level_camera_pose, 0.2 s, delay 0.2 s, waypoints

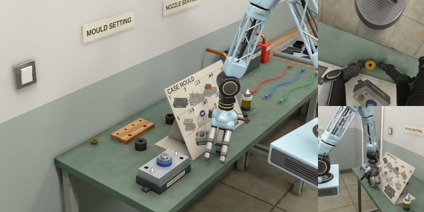R 277 1000 1631, 0 100 0, -35 0 -94, 40, tips 0 -32 175, 30 124 157, 0 30 178, -30 125 157. Base. Camera 1023, 1 45 89, 100 -2 0
R569750658500600500465500406040t500500500i500500500m500500500r500500500 B500500500

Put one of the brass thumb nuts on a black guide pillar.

R569750658499600501465500406027t500506500m500493500 B499500500
